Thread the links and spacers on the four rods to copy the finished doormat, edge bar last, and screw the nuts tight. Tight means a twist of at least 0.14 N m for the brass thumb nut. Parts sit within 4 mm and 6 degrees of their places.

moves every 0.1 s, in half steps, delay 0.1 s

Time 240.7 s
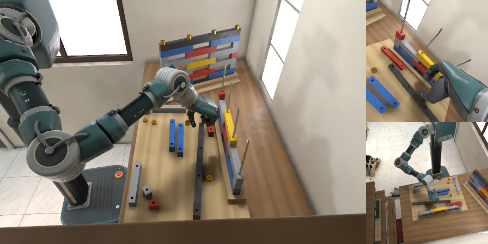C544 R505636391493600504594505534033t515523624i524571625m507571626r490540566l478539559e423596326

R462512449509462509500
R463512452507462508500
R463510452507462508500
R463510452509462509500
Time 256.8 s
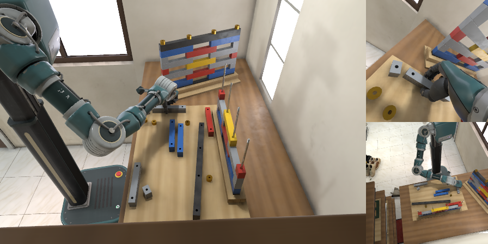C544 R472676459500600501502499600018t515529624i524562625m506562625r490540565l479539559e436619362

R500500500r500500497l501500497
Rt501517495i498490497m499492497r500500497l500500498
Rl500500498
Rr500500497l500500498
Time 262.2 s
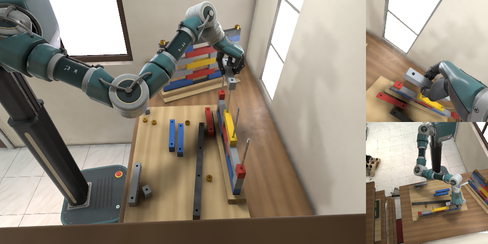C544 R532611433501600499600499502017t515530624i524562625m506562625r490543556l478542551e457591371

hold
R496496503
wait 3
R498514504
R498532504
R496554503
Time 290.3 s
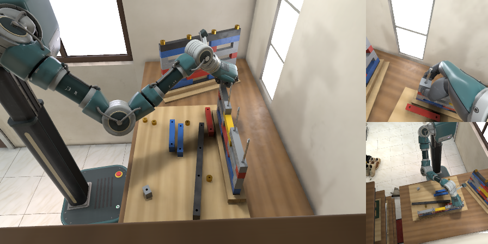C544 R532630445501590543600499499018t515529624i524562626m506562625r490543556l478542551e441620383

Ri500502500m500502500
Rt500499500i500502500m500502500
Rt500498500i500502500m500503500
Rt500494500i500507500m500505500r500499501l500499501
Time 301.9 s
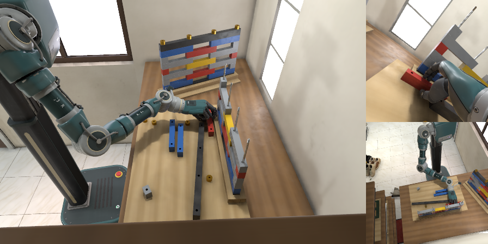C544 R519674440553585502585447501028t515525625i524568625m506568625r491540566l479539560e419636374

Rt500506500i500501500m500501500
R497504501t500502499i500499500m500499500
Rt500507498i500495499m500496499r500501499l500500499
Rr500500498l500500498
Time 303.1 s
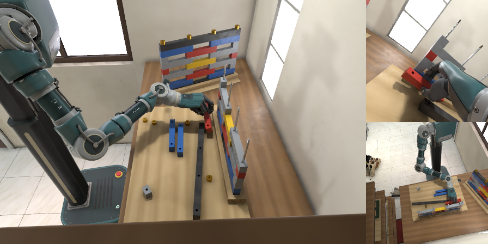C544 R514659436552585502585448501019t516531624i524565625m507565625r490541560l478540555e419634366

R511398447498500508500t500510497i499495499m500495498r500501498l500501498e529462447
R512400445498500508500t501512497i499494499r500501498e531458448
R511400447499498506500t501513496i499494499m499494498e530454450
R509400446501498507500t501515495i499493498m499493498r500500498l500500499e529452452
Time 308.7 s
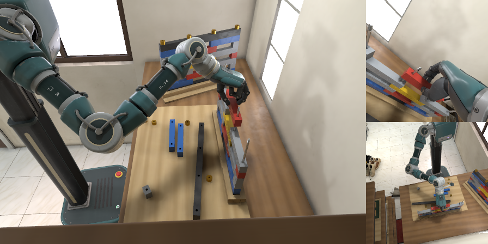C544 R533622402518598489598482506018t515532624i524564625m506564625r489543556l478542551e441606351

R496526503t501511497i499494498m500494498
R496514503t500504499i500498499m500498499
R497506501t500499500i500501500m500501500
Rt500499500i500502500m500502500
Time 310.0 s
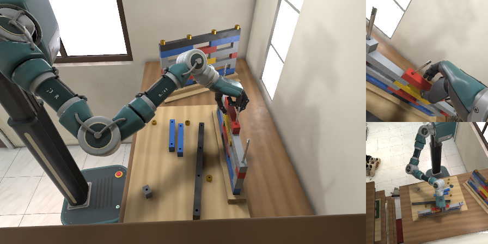C544 R533626402516598491599485505032t515524624i524571625m506570625r490540562l478540557e441606352

R488454505516502525500t500499500r500500502
R453456502512502520500r500500502
R415470497506500510500
R392488484503500504500l501499501
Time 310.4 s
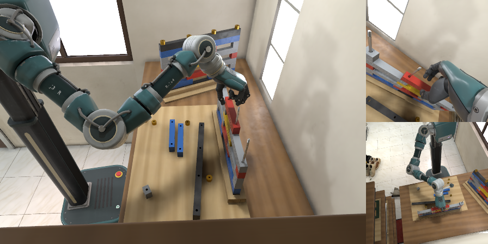C544 R527618402501600499600499503032t515523624i524571625m506570625r490540565l478540559e442603350

R391506470504496502500e436508426
R402524450511488506500
R414538437517480507500
R420544426519478506500
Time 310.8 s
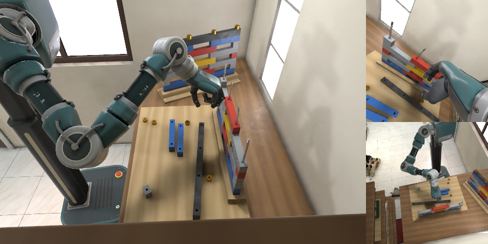C544 R506621395499600505600501509033t515523624i524571625m506570625r490540566l479539560e425604333

R422546425519480506500
R429540434516482504500e394428414
R440534444514484503500e413406427
R447530450511488504500e431400443
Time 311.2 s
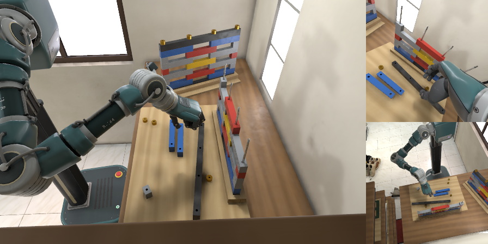C544 R491630381495598517597502523033t515523624i524571625m506570625r490540566l479539560e403590315

R459524459510490503500
R465520469508490502500e462438477
R469518474508490502500e460488489
R469520474507492504500e453534499
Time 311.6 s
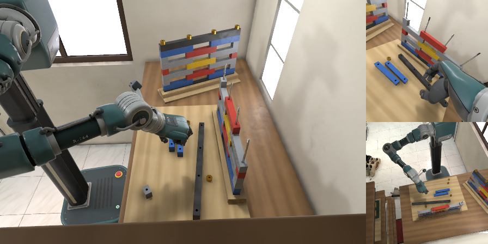C544 R483635373491597523595501530033t515523624i524571625m506570625r490540566l479539560e394578309

R464522466507492504500e439566507
R446532449511488504500e421578516
R431544435516482504500
R430556432518480505500
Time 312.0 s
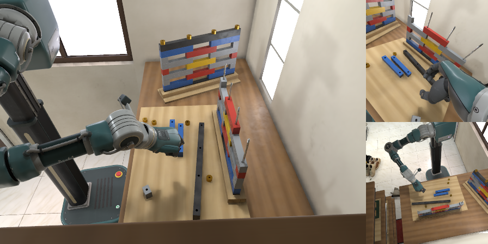C544 R474640364487595529593501537033t515523624i524571625m506570625r490540566l479539560e379592312

R441564442518480505500
R456580460
R469590474504494502500
R482580488
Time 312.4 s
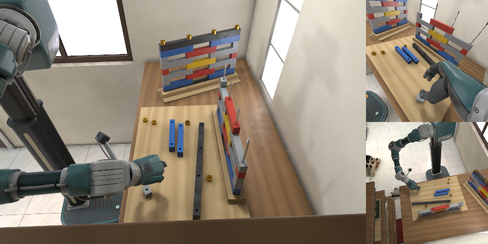C544 R463655353482591537588499547033t515523624i524571625m506570625r490540566l479539560e370602317

R493558496
R497530501
R499510502
R499500502
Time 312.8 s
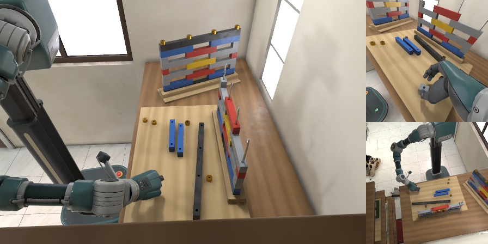C544 R461665352481591537588499548033t515523624i524571625m506570625r490540566l479539560e370605319

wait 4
R500500500
hold
hold
hold
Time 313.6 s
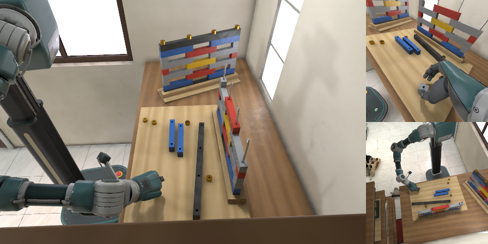C544 R461665352481591537588499548033t515523624i524571625m506570625r490540566l479539560e371605319

R498512504
R500528504
R501540503
R499540502t500501500i500498500m500498500
R497534501t500504500i500496500m500496500e508512507
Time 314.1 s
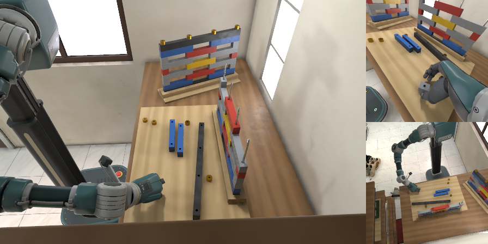C544 R462671352481591537588499548033t515523624i524571625m506570625r490540566l479539560e372608321

R499522502m500496500
R499512502i500496500m500496500
Rt500503500i500496500m500496500
Ri500496500m500496500
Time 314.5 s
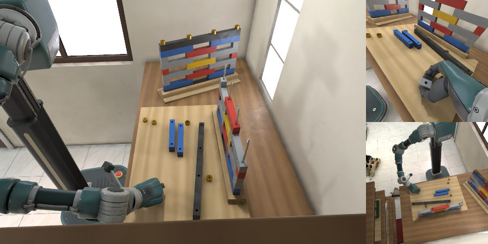C544 R462676352481591537588499548024t515527624i524566625m506565625r490540566l479539560e372609321

Rt500503500i500496500m500496500
Rt500498500i500496500m500495500
Rt501500500i499500500m500499500
R499496502t501508498i499498499m500498498r500500499l500500499
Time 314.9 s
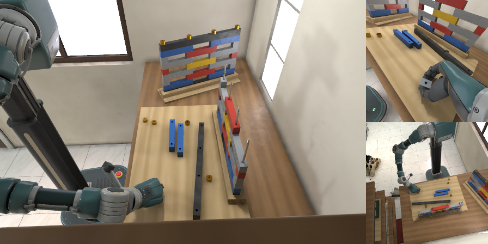C544 R462676352481591537588499548020t515526624i524562625m506561626r490540566l479539560e372609321

R499478502t501516496i499495498m500496497r500500497l500500497
R502458501t501518495i499493497m500494497
R511434501t501515496i499492498r500500497l501500497
R522418501500502500500t501515496i499492498m499492498r500500497
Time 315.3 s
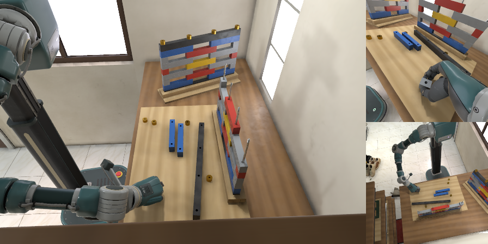C544 R462670352481591537588499548017t515530624i523562625m507562625r490540563l479539557e372606319

R545410502500510500500l501501498
R564412501499516502500m499492497r500500497l500500498
R577414501500518500500e555460480
R580416501500518500500r500501497l500500498
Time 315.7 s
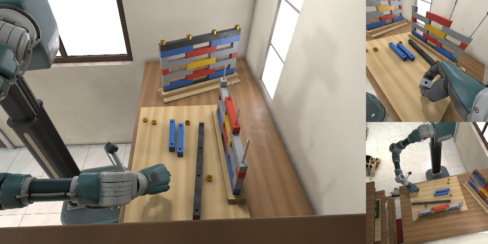C544 R472652352484591538591500541017t515529624i523562625m506561625r490540560l479540554e380598314

R578418500500518500500
R578416500500518500500
R577416501501518498500m500493497r499501499l500501499
R577416501501518498500
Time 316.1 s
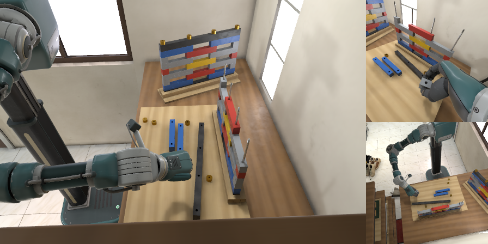C544 R489636351488591540596500529017t515529624i523562625m506561625r490541557l479540552e393589312

R572418501500518500500
R569420499498518499500r500502499l500501499e560500515
R571420500499518497500e565524527
R576418503501518498500
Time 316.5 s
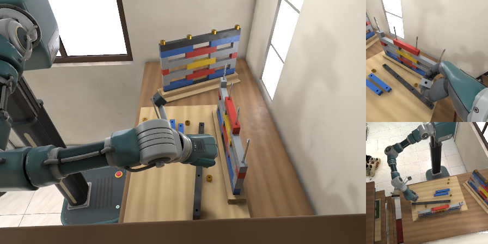C544 R505619351493591541599500517017t515529624i523562625m506561625r490542556l478541551e405587314

R581418502500518500500
R583422502498518499500
R585444503499514497500
R582468504
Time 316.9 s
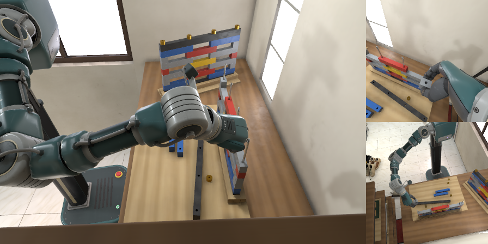C544 R522604351498591541600500505017t515529624i523562625m506561625r490543556l478542551e424588323

R563494505
R539508503
R515512502
hold
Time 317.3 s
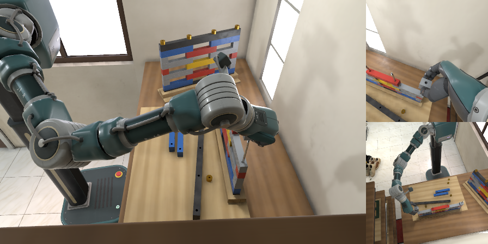C544 R535603351499591542600500503017t515529624i523562625m506561625r490543556l478542551e433588330

hold
R499498502
hold
hold
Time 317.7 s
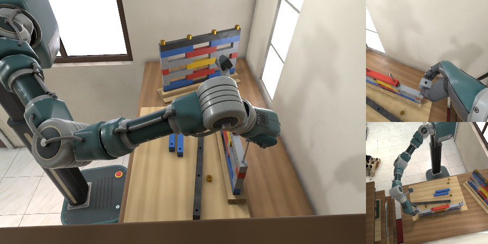C544 R535603351499591542600499503017t515529624i523562625m506561625r490543556l478542551e433588330

R496498503
hold
R495498502
R494498503
hold
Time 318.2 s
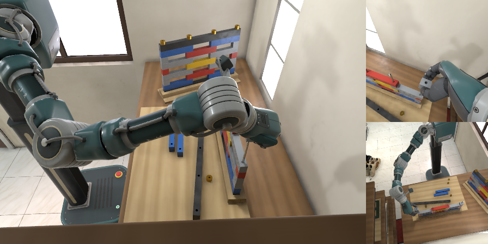C544 R535604351499591542600499503017t515529624i523562625m506561625r490543556l478542551e433588330

hold
hold
R498500504501498498500
R500504504
R500504504501498498500
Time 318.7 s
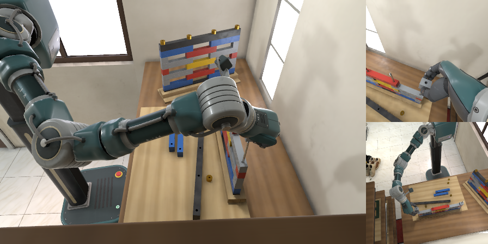C544 R535604351500591542600499504017t515529624i523562625m506561625r490543556l478542551e433589330

R498504504
R496506503
R496510503
R496512503
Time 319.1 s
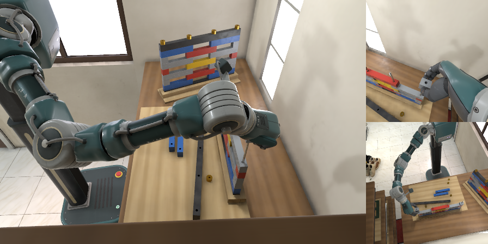C544 R535605352500591542600498504017t515529624i523562625m506561625r490543556l478542551e432589330

R496514503
R496516503
R496516503
hold
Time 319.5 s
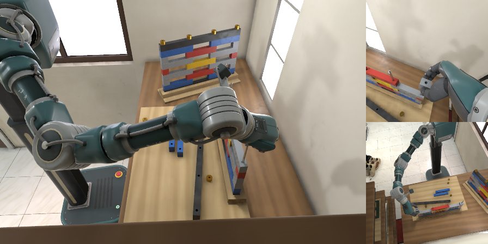C544 R535609352500591542600498504017t515529624i523562625m506561625r490543556l478542551e432591330

hold
R497504501
hold
R496502503
R496496503
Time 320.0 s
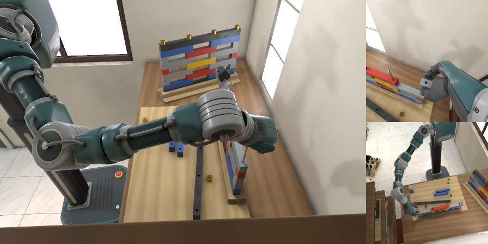C544 R535609352500591542600498504017t515529624i523562625m506561625r490543556l478542551e432591330

R497490501
hold
hold
R494500503
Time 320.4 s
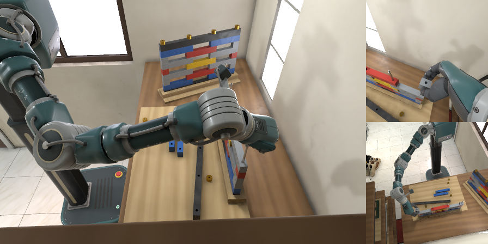C544 R535608352500591542600498504017t515529624i523562625m506561625r490543556l478542551e432590330

R496504503
R496506503
R496508503
hold
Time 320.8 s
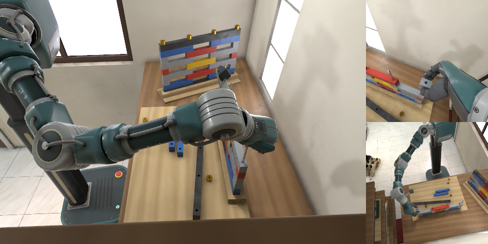C544 R535609352500591542600498504017t515529624i523562625m506561625r490543556l478542551e432591330

hold
hold
R498498504502498501500
R496490503
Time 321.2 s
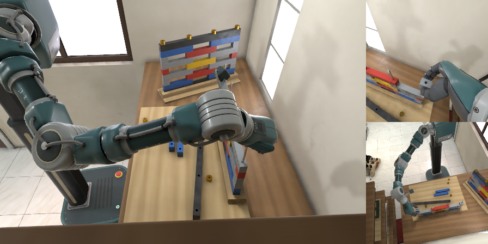C544 R535609352500591542600498504017t515529624i523562625m506561625r490543556l478542551e432591330

R496490503
hold
R495500502
R497504501
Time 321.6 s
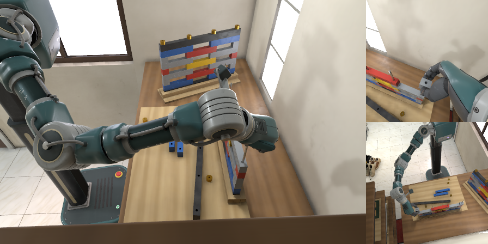C544 R535608352499590543600498505017t515529624i523562625m506561625r490543556l478542551e432591330

R497508501
R496508503
hold
hold
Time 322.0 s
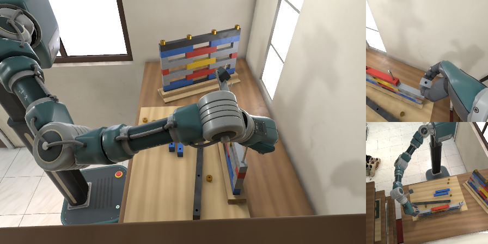C544 R535609352500590543600498505017t515529624i523562625m506561625r490543556l478542551e432591330

hold
R498498504
R496492503
R496490503
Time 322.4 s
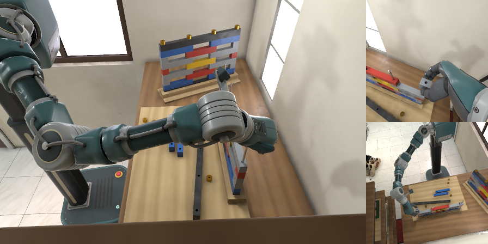C544 R535609352499590543600498505017t515529624i523562625m506561625r490543556l478542551e432591331

hold
R495498502
R496504503
R497508501
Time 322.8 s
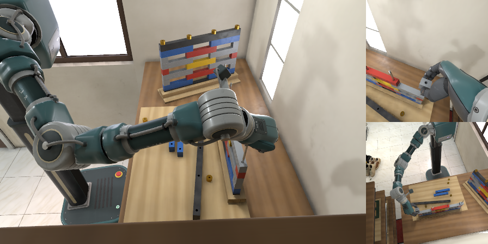C544 R535608352499590543600498505017t515529624i523562625m506561625r490543556l478542551e432591330

R496508503
R496506503
hold
hold
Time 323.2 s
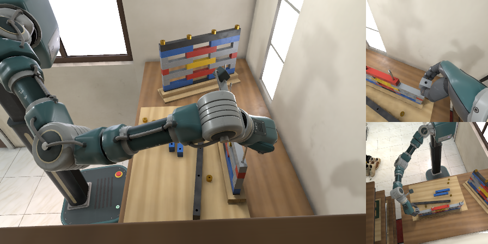C544 R535609352500590543600498505017t515529624i523562625m506561625r490543556l478542551e432591331

R496498503
R496492503
R496490503
R496492503
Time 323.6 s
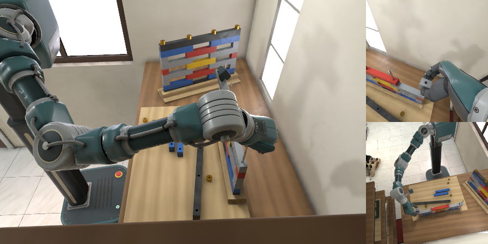C544 R535608352499590543600498505017t515529624i523562625m506561625r490543556l478541551e432591331

R496498503
R496504503
R496508503
R497508501
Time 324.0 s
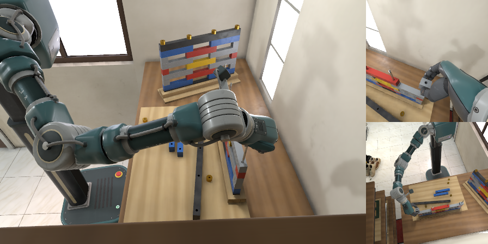C544 R535609352499590543600498505017t515529624i523562625m506561625r490543556l478542551e432591331

hold
R496506503
hold
hold
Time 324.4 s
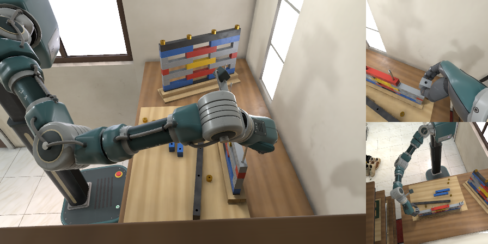C544 R535609352500590543600498505017t515529624i523562625m506561625r490543556l478542551e432591331

R497498501
R497490501502500501500
hold
hold
